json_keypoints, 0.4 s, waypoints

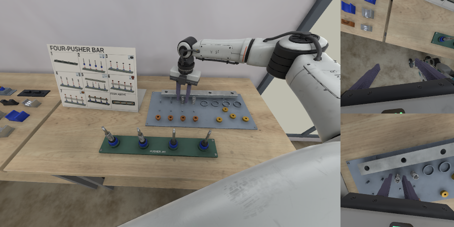R 569 -251 33, 0 0 -100, -67 -74 0, 36. L 392 442 257, 0 0 -100, 0 -100 0, 128. Base. Head -20 50. Camera 142 -26 479, 60 -22 -77, -34 -94 0
{"right": {"points": [568.7, -251.3, 152.9, 587.5, -230.7, 32.9, 549.8, -272.1, 32.9]}, "left": {"points": [391.6, 442.5, 376.7, 391.6, 368.5, 256.7, 391.6, 516.5, 256.7]}, "base": [0.0, 0.0, 0.000], "head": [-0.349, 0.871]}

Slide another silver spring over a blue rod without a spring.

{"right": {"points": [568.7, -251.4, 155.9, 575.4, -244.0, 35.9, 561.9, -258.8, 35.9]}, "left": {"points": [391.4, 442.5, 376.7, 391.4, 368.5, 256.7, 391.4, 516.5, 256.7]}, "head": [-0.347, 0.871]}
